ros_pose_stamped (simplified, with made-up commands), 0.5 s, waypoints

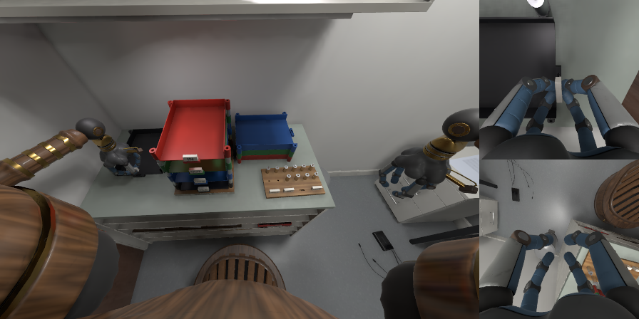R 438 -561 213, -9 -10 -99, 35 93 -12, 38, tips 0 -29 179, 28 0 179, 0 29 179, -29 0 179. L 497 597 70, 0 0 -100, -59 -81 0, 13, tips 0 17 177, 16 -4 176, 2 -16 176, -15 3 176. Base. Head 5 54. Camera 107 7 764, 59 5 -81, 9 -100 0
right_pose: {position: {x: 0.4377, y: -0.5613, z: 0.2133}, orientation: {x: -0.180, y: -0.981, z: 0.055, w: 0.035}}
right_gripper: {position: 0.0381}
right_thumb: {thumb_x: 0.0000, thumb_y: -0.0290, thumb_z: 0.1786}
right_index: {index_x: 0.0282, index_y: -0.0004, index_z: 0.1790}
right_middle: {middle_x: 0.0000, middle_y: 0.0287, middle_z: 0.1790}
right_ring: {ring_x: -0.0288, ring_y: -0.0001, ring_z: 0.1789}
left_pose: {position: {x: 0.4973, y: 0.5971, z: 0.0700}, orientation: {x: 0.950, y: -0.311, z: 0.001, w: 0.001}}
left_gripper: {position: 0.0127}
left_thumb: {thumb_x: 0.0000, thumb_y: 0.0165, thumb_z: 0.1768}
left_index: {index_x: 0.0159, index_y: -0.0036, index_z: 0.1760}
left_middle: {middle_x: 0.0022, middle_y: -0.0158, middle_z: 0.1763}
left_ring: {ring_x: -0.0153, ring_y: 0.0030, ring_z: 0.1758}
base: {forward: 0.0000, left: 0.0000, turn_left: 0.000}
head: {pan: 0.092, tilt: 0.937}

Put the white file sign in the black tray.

right_pose: {position: {x: 0.4376, y: -0.5613, z: 0.2133}, orientation: {x: -0.180, y: -0.981, z: 0.054, w: 0.035}}
right_index: {index_x: 0.0285, index_y: -0.0005, index_z: 0.1792}
right_middle: {middle_x: 0.0000, middle_y: 0.0287, middle_z: 0.1793}
right_ring: {ring_x: -0.0284, ring_y: 0.0005, ring_z: 0.1792}
left_pose: {position: {x: 0.4991, y: 0.5939, z: 0.0501}, orientation: {x: 0.941, y: -0.338, z: 0.001, w: -0.007}}
left_gripper: {position: 0.0000}
left_thumb: {thumb_x: 0.0020, thumb_y: 0.0055, thumb_z: 0.1701}
left_index: {index_x: 0.0040, index_y: 0.0091, index_z: 0.1689}
left_middle: {middle_x: -0.0098, middle_y: -0.0028, middle_z: 0.1683}
left_ring: {ring_x: -0.0052, ring_y: -0.0099, ring_z: 0.1697}
base: {forward: -0.0001, left: -0.0002, turn_left: 0.000}
